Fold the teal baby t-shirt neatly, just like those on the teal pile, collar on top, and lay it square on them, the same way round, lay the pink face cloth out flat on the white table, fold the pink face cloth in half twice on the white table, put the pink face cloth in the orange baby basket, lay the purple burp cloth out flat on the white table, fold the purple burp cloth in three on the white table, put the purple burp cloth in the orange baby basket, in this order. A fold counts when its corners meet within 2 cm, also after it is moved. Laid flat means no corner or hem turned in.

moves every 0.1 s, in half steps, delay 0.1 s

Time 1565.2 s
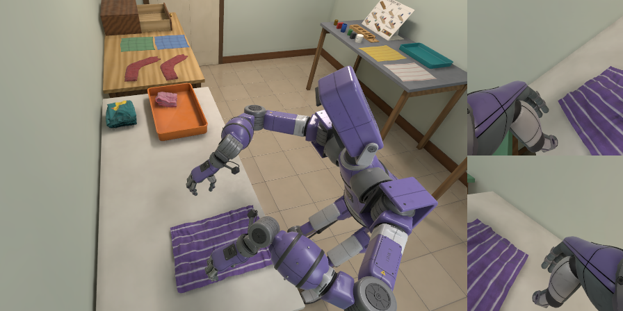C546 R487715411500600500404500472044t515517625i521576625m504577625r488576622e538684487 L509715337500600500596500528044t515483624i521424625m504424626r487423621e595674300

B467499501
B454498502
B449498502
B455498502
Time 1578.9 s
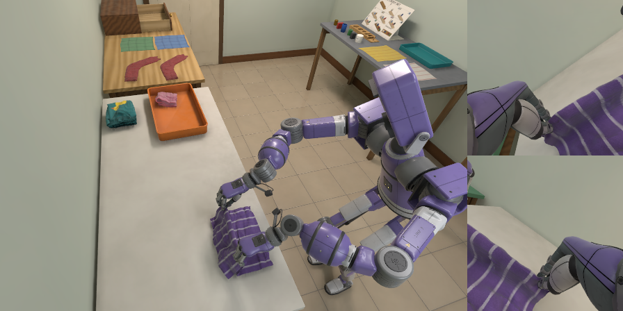C546 R509733405469594490410467471000t514539625i521551626m504550625r488548622e581698484 L524733354469594489590533530000t515461625i521449626m504450624r487453622e627688328

R531510511496500509500 L533510512498500511500
R531514511496498509500 L534512510498500511500
R531514511498500511500 L531514511498500511500
R530516510498500511500 L530514510497500508500
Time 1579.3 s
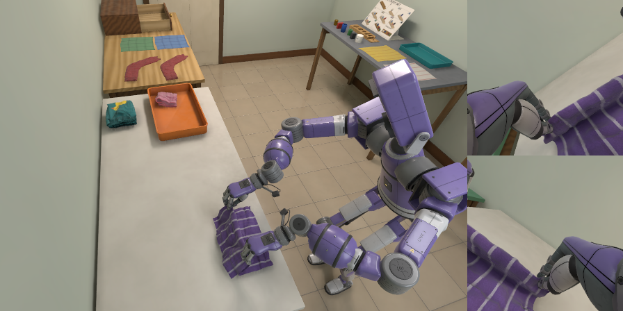C546 R515735407463592487413461471000t514539625i521551626m504550625r488548622e584702490 L531735356462592488587540529000t515461625i521449626m504450624r487453622e631692324

R530518510497500508500 L530516510497500508500e515512491
R528518509497500508500 L528518509497500508500e515512491
R528520509497500508500 L527522510496500509500e514516493
R526526507497500508500e512516518 L525524509497500508500
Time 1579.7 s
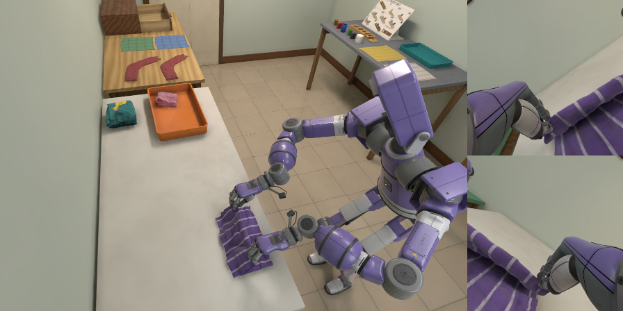C546 R521738409457589486416454472000t514539625i521550626m504550625r488548622e587706495 L536738358457589486584546528000t515461625i521449626m504450624r487453622e635695322

R525526509497500508500 L525526509497500508500
R521524509498500506500 L522524507498500506500
R517522506498500506500 L518522505498500506500
R514518504 L514518504
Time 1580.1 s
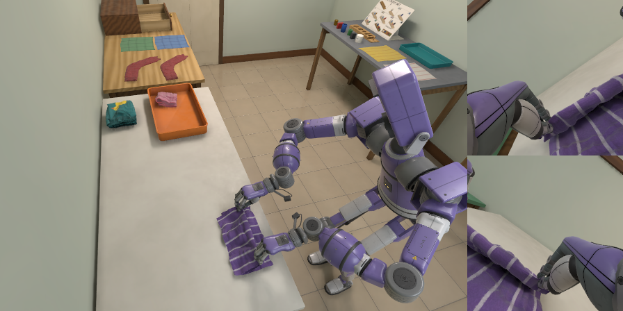C546 R526743410452586484418449473000t514539625i521550626m504550625r488548622e590710498 L541743360452586484582551527000t515461625i521449626m504450624r487453622e638699321

R509512504499500502500 L509512504498500503500
R505506503499500502500
R502502501 L500502500
hold
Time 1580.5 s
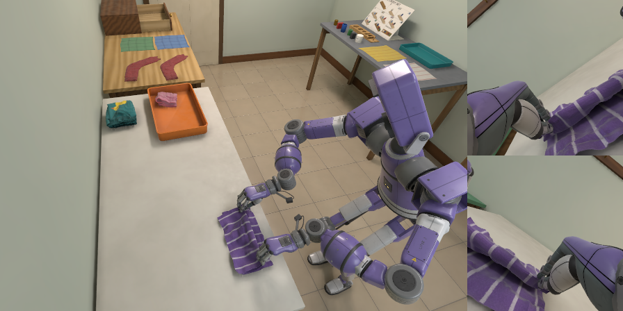C546 R528745411450585483419447473000t514539625i521550626m504550625r488548622e591712499 L543745360450585483580553527000t515461625i521449626m504450624r487453622e639702321

hold
L500500500
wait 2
R502502501 L502502501
R504504501 L506504502
R508506503 L509506504
R509506504501500503500 L512508503499500502500
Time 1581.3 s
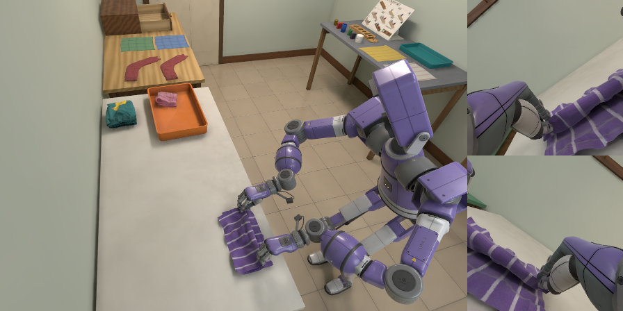C546 R528746411450585483419447473000t514539625i521550626m504550625r488548622e592712499 L544746360450585483580553527000t515461625i521449626m504450624r487453622e639702321

R513508506 L514510504
R516512505499500502500 L516512505501500503500
R517512504499500502500 L516510505
R517512504499500502500 L516510505499500502500
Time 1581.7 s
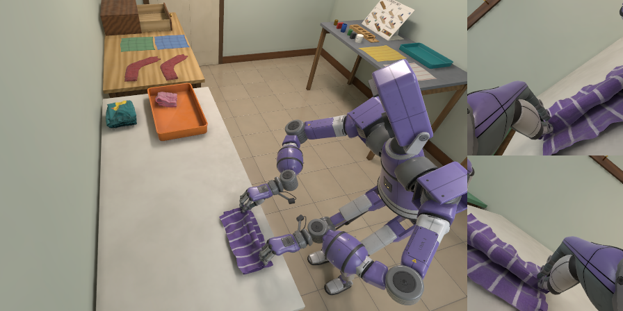C546 R531748412449584483420446473000t514539625i521550626m504550625r488548622e593714501 L546748361448584483580554527000t515461625i521449626m504450624r487453622e640704321

R514508504 L514510504
R511508505499500502500 L512510503499500502500
R509506504 L509506504
R506506502 L506504502
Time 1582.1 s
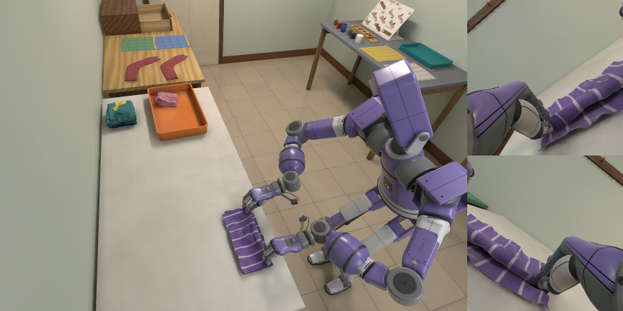C546 R534750413448583483421445474000t514539625i521550626m504550625r488548622e595715502 L549750362448583482579555526000t515461625i521449626m504450624r487453622e642705321

L503504502
hold
hold
hold
